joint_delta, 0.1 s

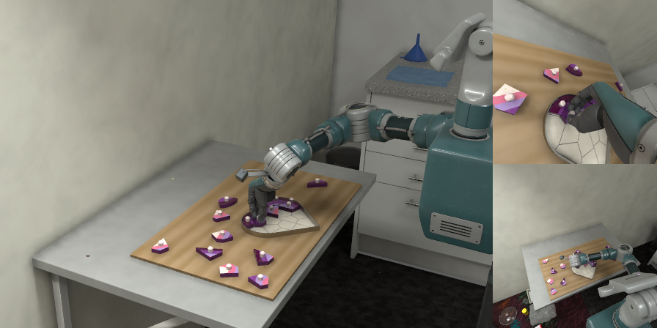R joints 79 25 -91 102 48 -104 115, 525 -42 39, -2 0 -100, 76 -65 -2, 6, tips 15 36 124, 24 57 125, 7 57 125, -11 43 56, -22 42 51. Torso joints 630. Base. Camera -103 1299 849, 41 -82 -41, -89 -45 2

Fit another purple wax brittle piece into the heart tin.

R499500500501499499501494t500507498i500497499m500496499r500500500l500500500 B500500500
